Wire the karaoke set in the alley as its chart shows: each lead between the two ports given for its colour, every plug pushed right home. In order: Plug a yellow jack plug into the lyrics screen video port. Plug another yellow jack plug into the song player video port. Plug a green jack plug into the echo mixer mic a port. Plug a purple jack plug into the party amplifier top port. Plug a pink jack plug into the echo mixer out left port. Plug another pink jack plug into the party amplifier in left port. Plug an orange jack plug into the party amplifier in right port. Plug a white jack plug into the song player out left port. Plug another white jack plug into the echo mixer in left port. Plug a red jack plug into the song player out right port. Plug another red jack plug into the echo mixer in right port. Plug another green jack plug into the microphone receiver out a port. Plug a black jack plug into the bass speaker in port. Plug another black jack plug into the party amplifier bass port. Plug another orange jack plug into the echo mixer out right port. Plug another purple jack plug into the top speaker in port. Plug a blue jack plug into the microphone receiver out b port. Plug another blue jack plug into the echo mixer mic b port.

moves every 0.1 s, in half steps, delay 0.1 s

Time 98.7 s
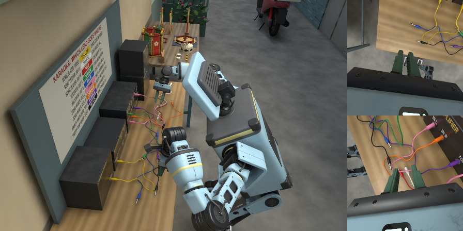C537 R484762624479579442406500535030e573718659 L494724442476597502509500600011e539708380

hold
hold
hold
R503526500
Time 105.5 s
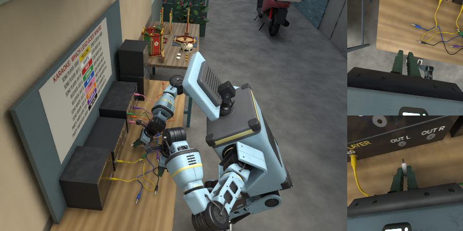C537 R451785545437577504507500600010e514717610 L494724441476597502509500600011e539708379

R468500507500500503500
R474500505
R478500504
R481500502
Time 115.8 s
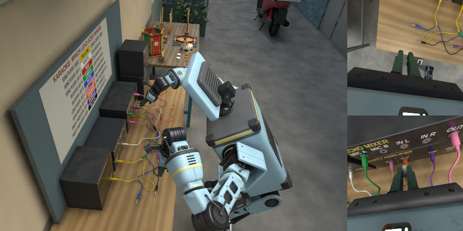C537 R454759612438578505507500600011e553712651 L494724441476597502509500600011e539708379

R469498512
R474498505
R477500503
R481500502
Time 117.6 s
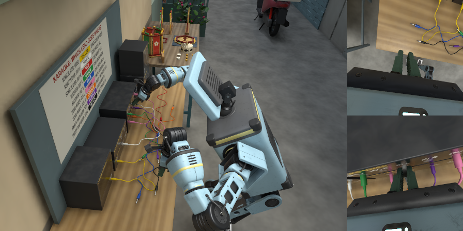C537 R444759614440579505508500600011e545711647 L494724441476597502509500600011e539708379

hold
R499500498500500503500
hold
R506496501
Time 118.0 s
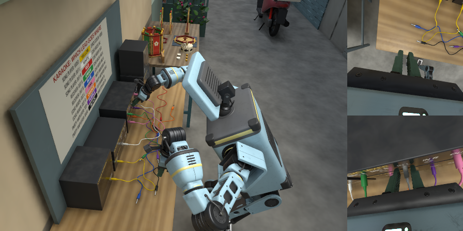C537 R443759613438578505508500600026e546711647 L494724441476597502509500600011e539708379

R520478500
R537458499500498500504e532484516
R546460500500486500500e544488521
R545474503500476500500
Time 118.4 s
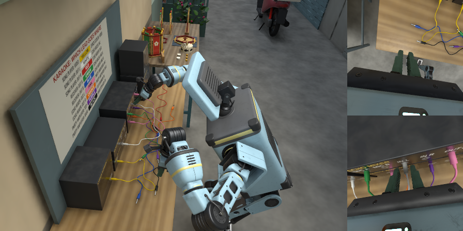C537 R449753613438578504506500600030e552709650 L494724441476597502509500600011e539708379

R543486507500468500500
R543490510500464500500
R544496511500462500500
R544498511500462500500
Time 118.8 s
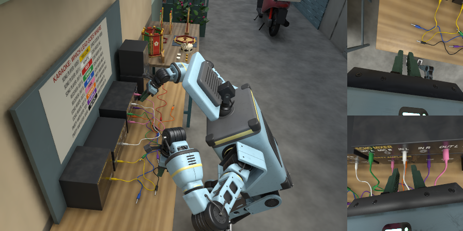C537 R459749615439578488481500598030e564712656 L494724441476597502509500600011e539708379

R543498510500462500500
R545500509500462500500
R546502510502462499500
R546502510502462499500
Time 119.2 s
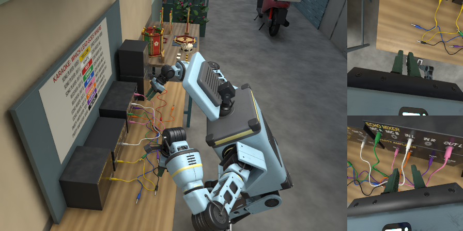C537 R469749618444578471454500589030e573716658 L494724441476597502509500600011e539708379

R541506511500462500500
R539514511500462500500
R533528507502462499500
R529542505502464499500
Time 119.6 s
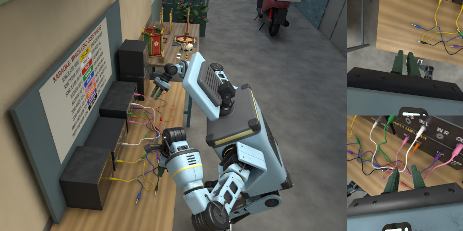C537 R477751620454578458433500574030e578718659 L494724441476597502509500600011e539708379

R525552503500464500500
R524556504500462500500
R522558506500462500500e490504500
R522558506500462500500e484502499
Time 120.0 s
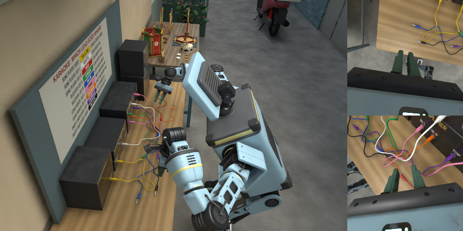C537 R484763621470578446413500549030e577720659 L494724441476597502509500600011e539708379

R522558506503462500500e480504497
R522554506503466500500
R512532503500478500500
hold
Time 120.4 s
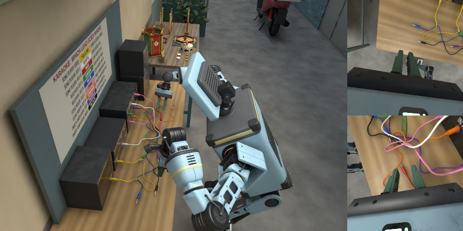C537 R489775622485579440403500524030e573722659 L494724441476597502509500600011e539708379

R500500500
hold
R502504499
R500532487502498499500
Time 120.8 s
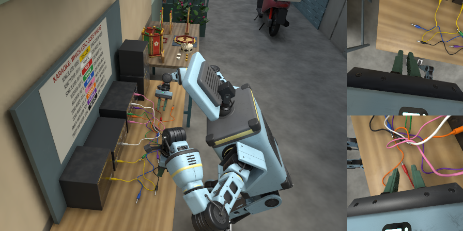C537 R489776622486578440403500523030e573722659 L494724441476597502509500600011e539708379

R502558476502494499500
R501560479
R500546487500496500500
R502536496
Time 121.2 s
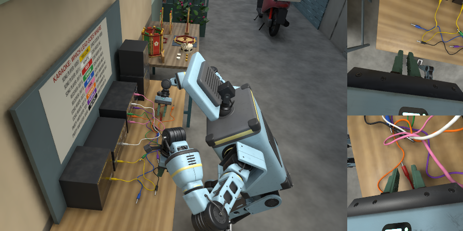C537 R489787618489579440402500519030e570724658 L494724441476597502509500600011e539708379

R500530500
R500516500
hold
R500504500501500502470
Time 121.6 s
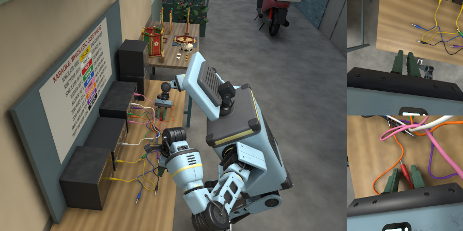C537 R489791618489579439402500519030e569725658 L494724441476597502509500600011e539708379

hold
hold
R496504498500502500500
R497504500
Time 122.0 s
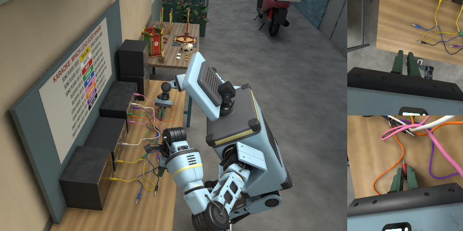C537 R489791618488579440402500519010e570725658 L494724441476597502509500600011e539708379

hold
hold
R501482512
R503456520
R501434514500506500500e522480506
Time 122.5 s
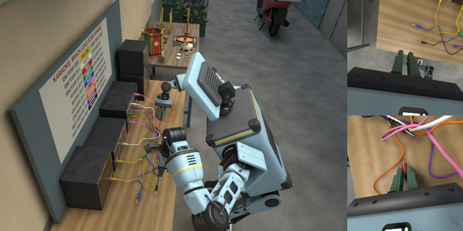C537 R489788619488579440402500519010e571724658 L494724441476597502509500600011e539708379

R498424504500516500500e525478506
R495422496500526500500
R493426491500532500500
R485434474500536500500
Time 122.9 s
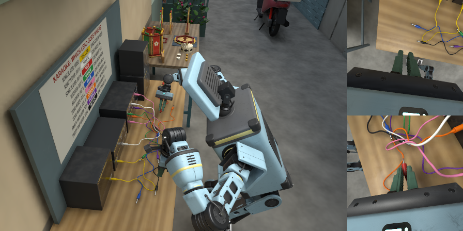C537 R489772620479579443406500534010e578721660 L494724441476597502509500600011e539708379

R480440457499536498500
R476448440499536498500
R475454428500536500500
R475456426498538501500
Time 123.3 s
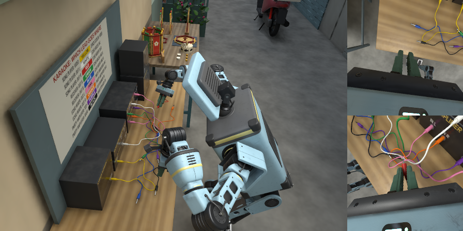C537 R484759609464579451419500559010e577719659 L494724441476597502509500600011e539708379

R475460426497538500500
R474470427497536500500e455468487
R472482428500536500500
R472496431500538500500
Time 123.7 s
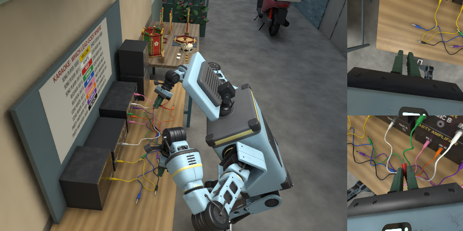C537 R478751593452579462439500579010e567713657 L494724441476597502509500600011e539708379

R471510434499538498500
R473518435497538500500
R473522435498538501500
R471526436500538500500
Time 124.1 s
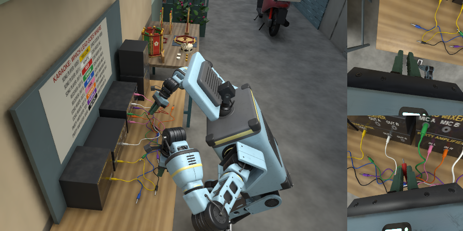C537 R472754578443579478463500593010e551708649 L494724441476597502509500600011e539708379

R471528439499538498500e412482439
R464536450499536498500e419490438
R459548463500534500500e425504436
R453562478500532500500
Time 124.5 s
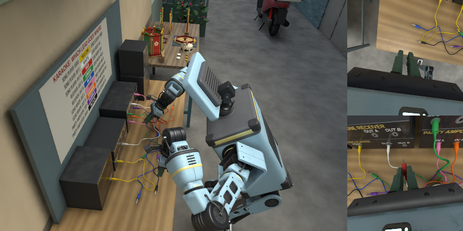C537 R465761566439579494490500600010e532706635 L494724441476597502509500600011e539708379

R451572490500526500500
R464570490498518501500
R480564487498510501500
R497558482e479528476
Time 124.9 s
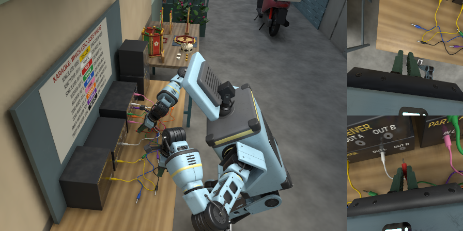C537 R456776562439579505508500600010e523715626 L494724441476597502509500600011e539708379

R507550479e483518478
R505528486e490512487
R502510496e496510495
hold
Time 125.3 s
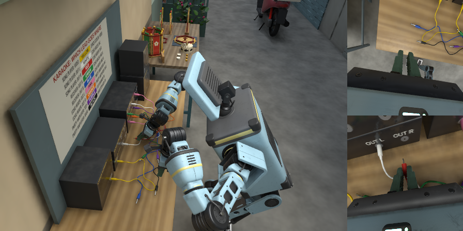C537 R457785559439579505508500600010e521718623 L494725441476597502509500600011e539708379

hold
R485498509
R468500517
R462500519
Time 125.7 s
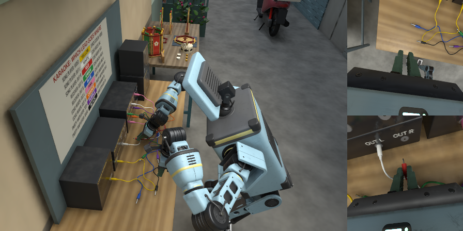C537 R454785560439579505508500600010e521718624 L494724441476597502509500600011e539708379

R465498517501500502500
R471498512
R475500507e496498495
R477500503e495498494
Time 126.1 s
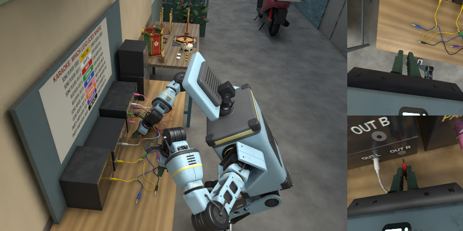C537 R447785563439579505508500600010e520718623 L494724441476597502509500600011e539708379

R480500500e494496489
R488498501e497494492
hold
hold
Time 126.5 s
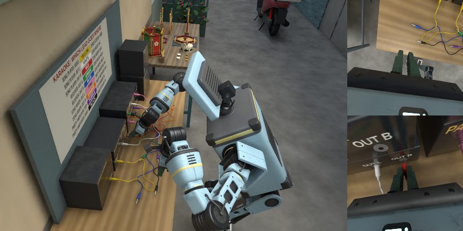C537 R444785563439579505508500600010e520718622 L494724441476597502509500600011e539707379

hold
R490502503500500500500
R480500503
R475500504
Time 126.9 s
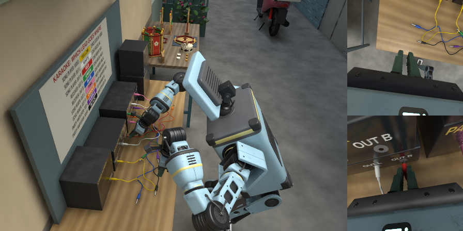C537 R443785564439579505508500600010e519718621 L494724441476597502509500600011e539707379

R474500502
R477500503
hold
hold
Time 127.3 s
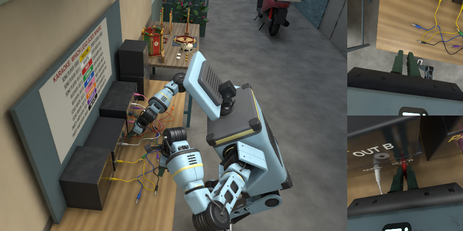C537 R441785564440580505508500600010e519718620 L494724441476597502509500600011e539707379

R491498502
R498498501501500504516
R501498502
R503500500500500503500
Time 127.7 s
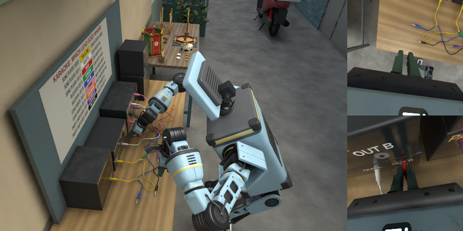C537 R441785564439579505508500600023e519718621 L494724441476597502509500600011e539707379

hold
R503496498
R518478497
R533454500500502500504
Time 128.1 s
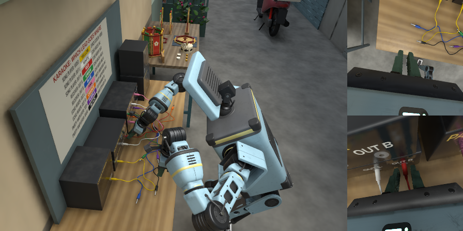C537 R442784564438579505508500600026e520717622 L494724441476597502509500600011e539707379

R532432506500506500500e515458516
R524420512500512500500e515450509
R518412517500518500500e514450505
R513410523499520498500
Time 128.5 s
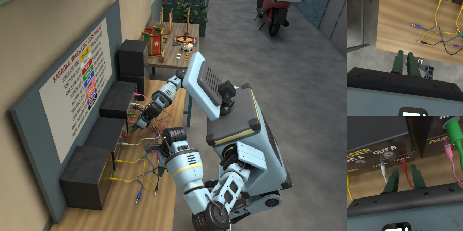C537 R448768565438578509515500599030e523708625 L494724441476597502509500600011e539708379

R517418535500522497500
R522434548502524499500
R529458564500526500500
R534474577500528500500e537486537
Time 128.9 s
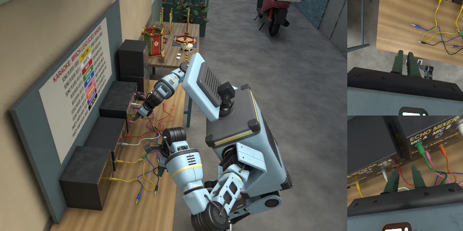C537 R453752574441579519532500595030e529701629 L494724441476597502509500600011e539708380

R540488588500530500500e543490543
R545496594500532500500e548498546
R547504597500530497500e550506545
R546500596500530500500
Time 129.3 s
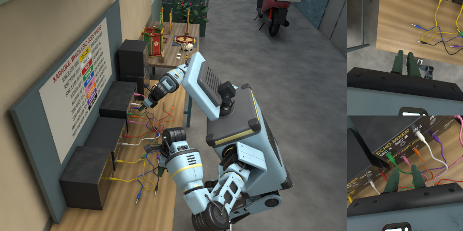C537 R460749592446579531550500586030e536700637 L494725441476597502509500600011e539708379

R546502596500530500500
R546500596502530499500
R546500596502530499500
R545504594500532500500e554510531
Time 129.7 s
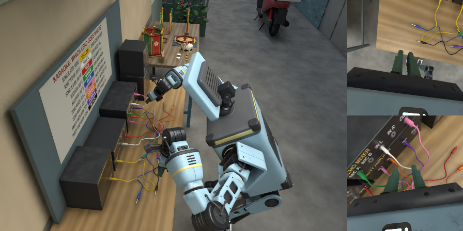C537 R472749616456579543570500571030e551705649 L494724441476597502509500600011e539708379

R543514591499530498500
R540526585499530498500
R538540579500528500500
R536552576502526499500
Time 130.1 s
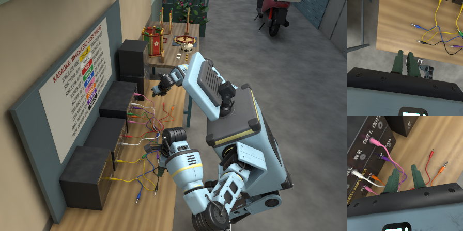C537 R481753636467579552585501553030e562710655 L494724441476597502509500600011e539708379

R535562571502526499500
R534570567500526500500
R533572566500526500500
R529568561500524500500e522518506
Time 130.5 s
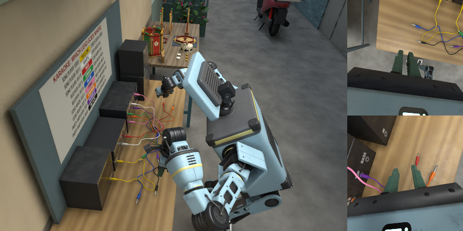C537 R489768651479579557594500535030e569717657 L494724441476597502509500600011e539708379

R518542537500514500500e512506503
R506512511
hold
hold
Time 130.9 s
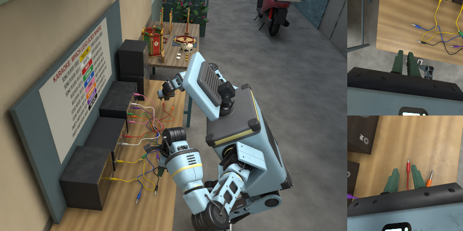C537 R492775658484579559596500527030e570718658 L494724441476597502509500600011e539708379

hold
hold
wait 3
R498530517500504500500
R498560530501506502500
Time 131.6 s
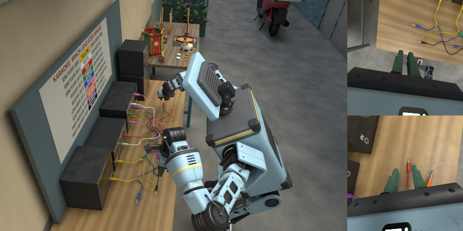C537 R492777659484579559597500526030e569718658 L494724441476597502509500600011e539708379

R498562527
R499548516
R501536507
R501528502
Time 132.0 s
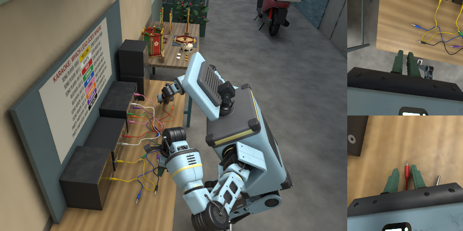C537 R491789663485579560597500524030e568721658 L494724441476597502509500600011e539708379

R500516500
hold
R500504500500500500470
hold
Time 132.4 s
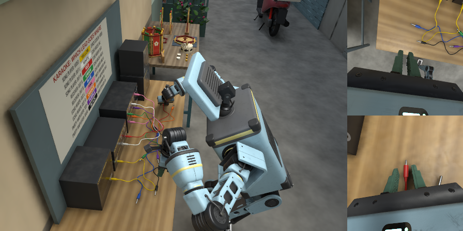C537 R492790664485578560597500524027e568722657 L494724441476597502509500600011e539708379

R497504500498500501500
hold
hold
hold
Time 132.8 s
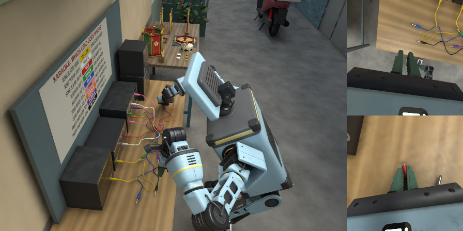C537 R492791663485578560597500524010e568722657 L494724441476597502509500600011e539708379

hold
hold
R499472498
R499440498500496500500e516484505
R500432497500484500500e529486508
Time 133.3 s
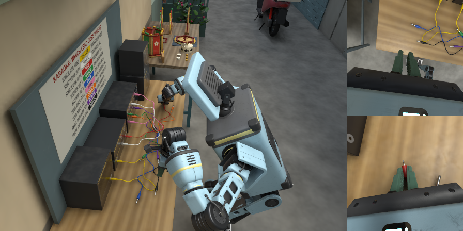C537 R491784663484579560597500525010e570720658 L494724441476597502509500600011e539708379

R501440494500472500500e542496508
R498446494500466500500e546502507
R495448491500464500500e543502507
R493452485500462500500
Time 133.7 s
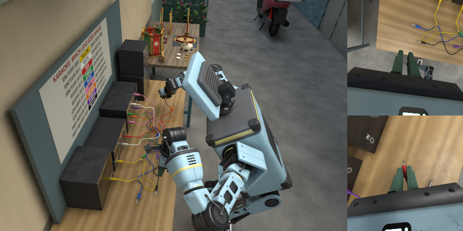C537 R491772662470579554588500548010e579720660 L494724441476597502509500600011e539708379

R490456477500462500500
R486462468500464500500
R481466462500464500500
R477470454500464500500
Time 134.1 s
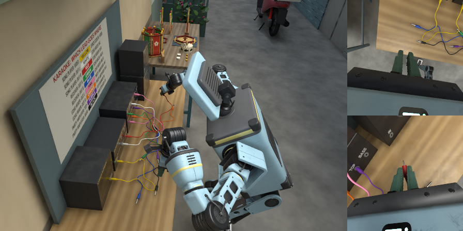C537 R488763655456579543571500571010e584720660 L494724441476597502509500600011e539708379

R474474450500464500500
R472476448501464502500
R474476447500464500500
R474474447500462500500
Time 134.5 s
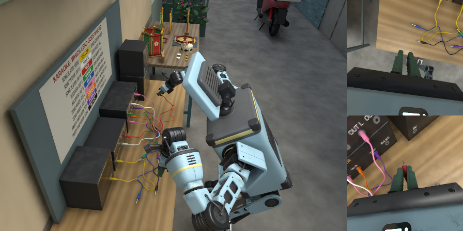C537 R482757643446579530549500587010e582719660 L494724441476597502509500600011e539708379

R472476448500462500500
R461484449498464501500e475482494
R448494452498464501500e464478493
R437506455500468500500e449480489
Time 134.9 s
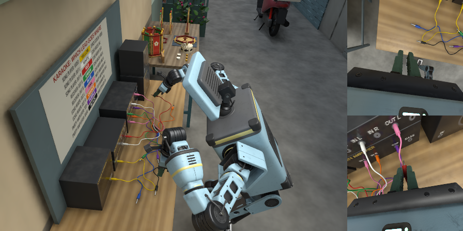C537 R474754632440579513522500598010e576715659 L494724441476597502509500600011e539708379

R435516459500472500500e445486487
R443522463501482502500e449486486
R456524469500492503500
R475514481
